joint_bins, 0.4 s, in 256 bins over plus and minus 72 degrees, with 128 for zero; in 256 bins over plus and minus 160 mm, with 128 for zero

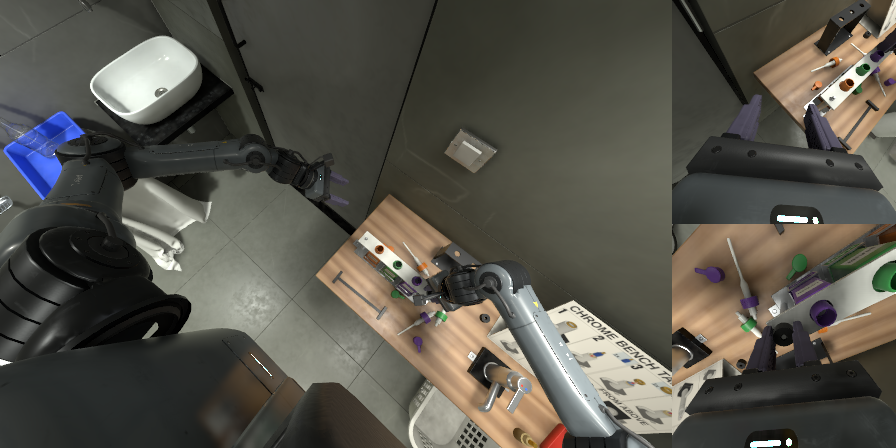R joints 55 32 -83 90 -77 -29 165, 424 -154 1033, 0 0 -100, 37 93 0, 27. L joints 13 64 -42 108 -29 -5 -130, 469 240 1116, 47 -57 -67, -77 -64 0, 61. Torso joints 712. Base. Camera 200 34 1816, 24 21 -95, 66 -76 0

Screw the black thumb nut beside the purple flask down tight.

128 128 128 128 128 128 128 114 128 128 128 128 128 128 128 165 128 128 128 128
